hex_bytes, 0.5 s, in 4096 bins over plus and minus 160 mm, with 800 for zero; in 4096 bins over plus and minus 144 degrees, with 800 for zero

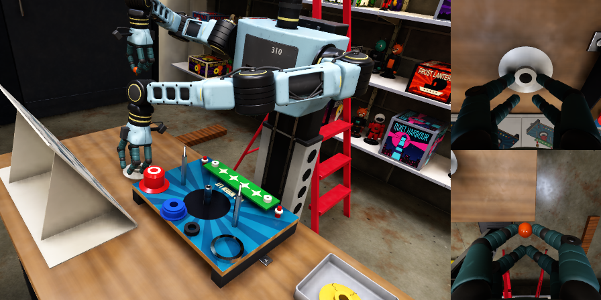R -262 313 1081, 0 100 0, -68 0 73, 16, tips 19 -17 131, 19 15 130, -19 6 128, -19 -6 128. L -217 508 760, -14 98 -13, 68 0 -73, 30, tips 19 23 132, 19 -24 132, -19 -17 131, -19 18 131. Base. Camera 534, 5 49 87, 99 -10 0

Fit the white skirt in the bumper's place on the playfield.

805803803800800800FF7800800800800800800800800800800800800800802806800800800E277FE7977D18008AC7AF8008B47AF8007647B2800800800
